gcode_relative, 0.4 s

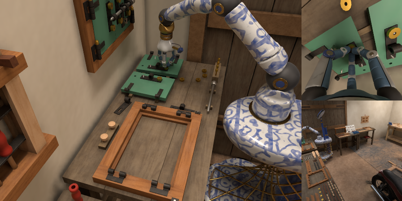R 555 -219 862, 0 -1 -100, 83 56 0, 6, tips 0 -13 147, 7 5 145, -11 6 147. Base. Camera 275 882 1557, 24 -73 -64, -95 -30 -1

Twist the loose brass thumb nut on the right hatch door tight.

G91 G1 X-0.4 Y-1.0 Z0.8 A-0.1 B0.0 C-51.1 S8.6
M100 (thumb) 0.0 1.5 0.0
M100 (index) 2.3 0.9 1.1
